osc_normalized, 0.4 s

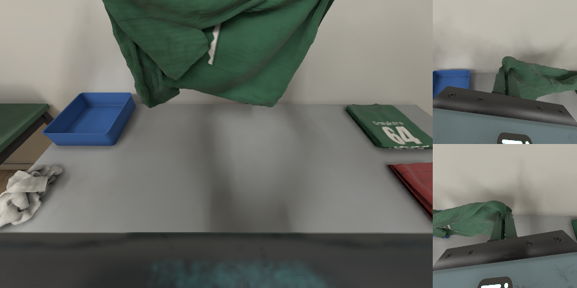R 639 -299 610, 83 22 -51, 26 -97 1, 4. L 639 301 628, 84 -22 -49, -26 -97 0, 4. Base. Head 0 49. Camera 105 0 630, 66 0 -75, 0 -100 0

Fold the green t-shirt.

[0.014, -0.048, 0.094, 0.010, -0.028, -0.006, 0.96, -0.002, 0.004, 0.012, 0.000, 0.000, 0.000, 0.89, 0.000, 0.000, 0.000, 0.000, 0.000]
